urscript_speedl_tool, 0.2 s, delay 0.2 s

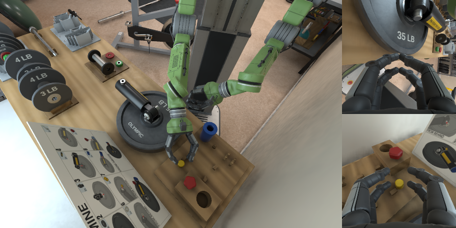R 84 591 185, 13 53 -84, -99 0 -16, 37, tips 18 -27 147, 18 26 147, -18 27 147, -18 -27 147. L 131 579 441, -67 72 19, -54 -64 54, 0, tips 18 6 146, 18 -7 146, -18 -6 146, -18 7 146. Base. Camera 653, 6 84 53, 100 -7 0

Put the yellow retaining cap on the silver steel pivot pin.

speedl(in_tool([-0.021, 0.000, 0.033, 0.00, 0.00, 0.00]), a=5) # right
rq_move(200) # right
set_thumb([0.000, 0.019, 0.000]) # right
set_index([0.000, -0.019, 0.000]) # right
set_middle([0.000, -0.019, 0.000]) # right
set_ring([0.000, 0.019, 0.000]) # right
speedl(in_tool([0.001, -0.001, 0.000, 0.00, 0.00, 0.00]), a=5) # left
rq_move(255) # left
set_thumb([0.000, 0.000, 0.000]) # left
set_index([0.000, 0.000, 0.000]) # left
set_middle([0.000, 0.000, 0.000]) # left
set_ring([0.000, 0.000, 0.000]) # left
set_base([0.000, 0.000, 0.00])
